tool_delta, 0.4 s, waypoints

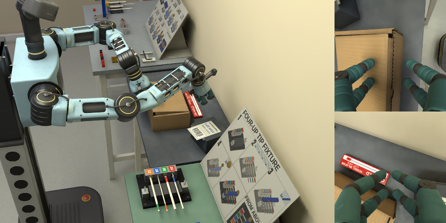R 174 1029 1382, 27 90 34, 58 13 -80, 7, tips 19 -14 131, 19 10 131, -19 11 131, -19 -11 131. L -57 1055 1380, 40 91 -10, -90 38 -20, 49, tips 19 32 131, 19 -33 131, -19 -36 131, -19 31 130. Base. Camera 1157, 1 62 78, 100 -2 0

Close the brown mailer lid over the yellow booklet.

R496516489485508463522t500491500i500513501m500511501r500489501 L498504505486511497499t500500500i500500500m500507499r500500500 B500500500
